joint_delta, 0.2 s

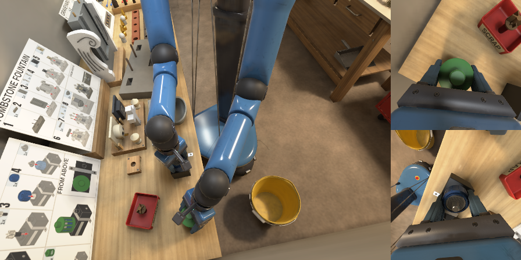R joints -36 32 69 0 -101 134, 520 100 875, 0 0 -100, 99 -14 0, 55. L joints 8 21 74 17 -72 142, 653 230 833, 42 -22 -88, -47 -88 0, 66. Torso joints 700. Base. Camera 673 367 1518, -39 -37 -84, -52 84 -13

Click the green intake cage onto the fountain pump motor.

R500501500500499510520 L500500500500500500490 B500500500
